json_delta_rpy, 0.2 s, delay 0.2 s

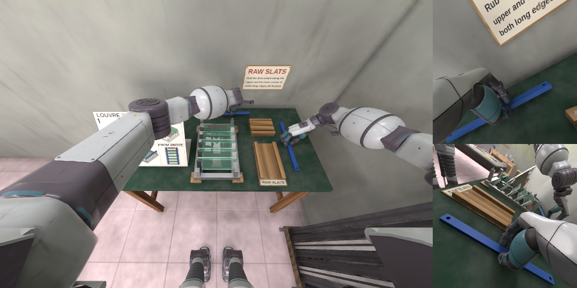R 633 -438 22, 0 5 -100, 2 100 5, 16, tips 21 38 153, 34 74 154, 9 74 154. L 881 -104 44, 7 1 -100, -99 -10 -7, 9, tips 21 -44 152, 33 -71 153, 8 -76 154. Base. Head 0 54. Camera 116 -1 727, 58 0 -81, 0 -100 0

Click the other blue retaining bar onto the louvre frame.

{"right": {"grip": 0.01}, "left": {"position": {"x": -23.0, "y": 12.4, "z": 26.0}, "rotation": {"roll": 0.2, "pitch": -0.2, "yaw": -7.9}, "grip": 0.00, "index": {"index_x": -0.5, "index_y": 1.1, "index_z": -1.0}, "middle": {"middle_x": 0.6, "middle_y": 3.0, "middle_z": -1.0}}}
